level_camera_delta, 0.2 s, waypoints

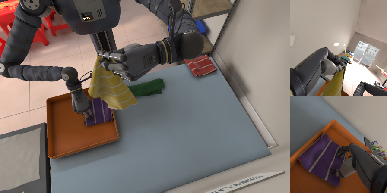R -320 825 339, 3 100 -2, 28 -3 -96, 50, tips 15 14 125, 24 79 125, 6 79 125, -10 40 66, -22 39 60. L -115 335 285, -92 29 27, 37 38 85, 0, tips 14 -39 125, 24 -50 126, 5 -50 127, -10 -43 56, -22 -42 51. Base. Camera 847, -3 89 45, 100 3 0

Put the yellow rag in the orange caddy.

R497502500500499500501t500499500i500500500m500501500r500500499l500500500 L500500500t503481493i497508497m500510495r499500500l500500500 B500500500
